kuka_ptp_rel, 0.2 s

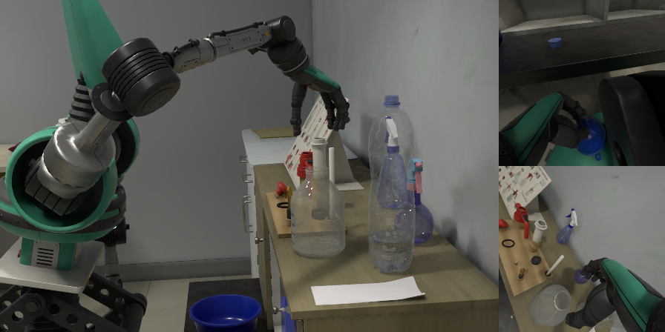R joints 153 34 -115 89 117 -62 22, 566 -68 1128, 0 0 -100, 87 49 0, 77, tips 15 1 124, 21 93 125, 4 93 125, -12 94 122, -28 94 107. L joints 7 30 -79 52 77 34 15, 170 154 327, 1 -50 -86, -99 -13 6, 7, tips 14 -36 124, 24 -58 125, 7 -59 125, -10 -40 59, -21 -40 53. Torso joints 167. Base. Camera 363 -1371 1331, 5 98 -21, 100 -6 -5

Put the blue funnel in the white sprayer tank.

R: PTP_REL {A1 -0.06, A2 0.01, A3 -0.02, A4 -0.01, A5 -0.01, A6 0.04, A7 -0.03}
R: GRIP(76.9)
L: PTP_REL {A1 -1.68, A2 3.97, A3 0.99, A4 5.82, A5 1.97, A6 -0.11, A7 -2.99}
L: GRIP(0.0)
